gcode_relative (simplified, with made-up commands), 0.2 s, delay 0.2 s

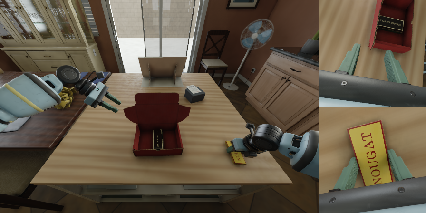R 460 -392 17, 21 -4 -98, -10 -99 2, 55. L 589 208 214, 3 -67 -74, -100 -3 -1, 45. Base. Head 0 42. Camera 205 0 558, 74 0 -67, 0 -100 0

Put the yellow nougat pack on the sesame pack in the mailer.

T1 G91 G1 X0.0 Y1.9 Z27.9 A0.0 B0.0 C0.0 S52.8
